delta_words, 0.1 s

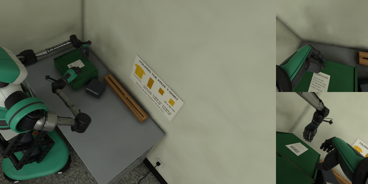R -202 1360 1006, 37 72 59, 38 -70 61, 54, tips 15 8 124, 21 77 125, 4 77 125, -13 78 121, -27 80 109. L -144 1384 1199, 25 92 -30, -20 -26 -95, 3, tips 14 -38 124, 21 -56 126, 5 -55 125, -12 -56 121, -28 -58 109. Base. Camera 1534, 16 82 54, 98 -19 0

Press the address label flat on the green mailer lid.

R right 24 up 7 near 23 tipnear 1 close 2t500503501i500499500m501501500r500503500l500502500 L left 12 down 1 near 10 tipaway 3 cw 5 tipleft 3 open 4t501502501i500499500m500498500r500498500l500498500 B500500500
